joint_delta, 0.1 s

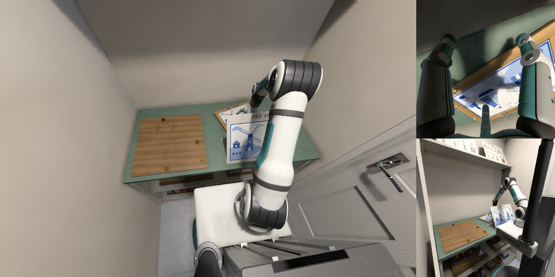R joints 19 39 96 2 44 -38, 606 -182 55, 3 1 -100, 95 30 3, 158, tips 0 -90 147, 86 -28 146, 53 72 147, -53 73 147, -86 -28 146. Torso joints 644. Base. Head -8 56. Camera 13 176 778, 55 -8 -83, -13 -99 0

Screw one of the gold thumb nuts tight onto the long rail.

R497495502500503503497t500509500i496501501m498497500r503496500l505501501 B500500500 E500500
